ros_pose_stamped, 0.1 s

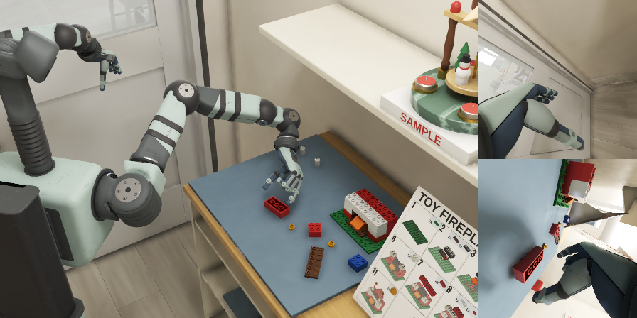R 310 -487 72, -66 42 -62, -55 -84 1, 52, tips 13 -4 104, 13 83 105, 5 37 62, -8 34 56. L 515 59 234, 0 0 -100, -100 0 0, 81, tips 13 10 103, 18 -89 104, 3 -89 105, -11 -90 102. Base. Camera -806 -761 1063, 75 25 -61, 28 -96 -5
right_pose: {position: {x: 0.3098, y: -0.4873, z: 0.0719}, orientation: {x: -0.861, y: 0.259, z: 0.422, w: 0.119}}
right_gripper: {position: 0.0519}
right_thumb: {thumb_x: 0.0130, thumb_y: -0.0044, thumb_z: 0.1042}
right_index: {index_x: 0.0130, index_y: 0.0833, index_z: 0.1050}
right_middle: {middle_x: 0.0050, middle_y: 0.0367, middle_z: 0.0624}
right_ring: {ring_x: -0.0081, ring_y: 0.0342, ring_z: 0.0555}
left_pose: {position: {x: 0.5155, y: 0.0590, z: 0.2343}, orientation: {x: -0.707, y: 0.707, z: 0.001, w: 0.000}}
left_gripper: {position: 0.0806}
left_thumb: {thumb_x: 0.0126, thumb_y: 0.0103, thumb_z: 0.1033}
left_index: {index_x: 0.0178, index_y: -0.0890, index_z: 0.1043}
left_middle: {middle_x: 0.0034, middle_y: -0.0895, middle_z: 0.1053}
left_ring: {ring_x: -0.0106, ring_y: -0.0901, ring_z: 0.1021}
base: {forward: 0.0000, left: 0.0000, turn_left: 0.000}

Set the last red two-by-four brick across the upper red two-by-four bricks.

right_pose: {position: {x: 0.3095, y: -0.4876, z: 0.0695}, orientation: {x: -0.861, y: 0.260, z: 0.421, w: 0.119}}
right_gripper: {position: 0.0516}
right_thumb: {thumb_x: 0.0129, thumb_y: -0.0047, thumb_z: 0.1041}
right_index: {index_x: 0.0131, index_y: 0.0834, index_z: 0.1050}
right_middle: {middle_x: 0.0050, middle_y: 0.0368, middle_z: 0.0624}
right_ring: {ring_x: -0.0081, ring_y: 0.0344, ring_z: 0.0556}
left_pose: {position: {x: 0.5157, y: 0.0590, z: 0.2342}, orientation: {x: -0.707, y: 0.707, z: 0.001, w: 0.000}}
